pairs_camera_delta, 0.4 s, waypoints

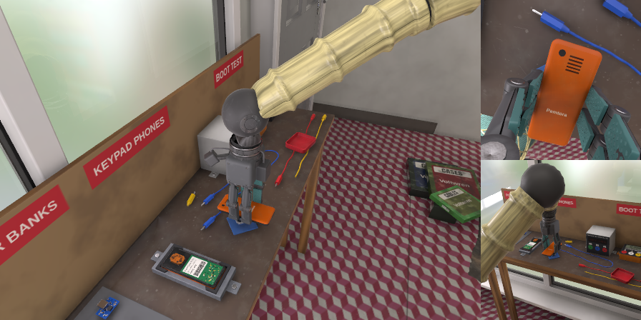R 13 101 706, 1 81 59, 41 -54 73, 52. Camera 1343, -2 -80 -59

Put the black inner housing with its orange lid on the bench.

position x=+52 y=-21 z=+59 rotation rx=+0.2 ry=+0.3 rz=-0.2 grip=-8
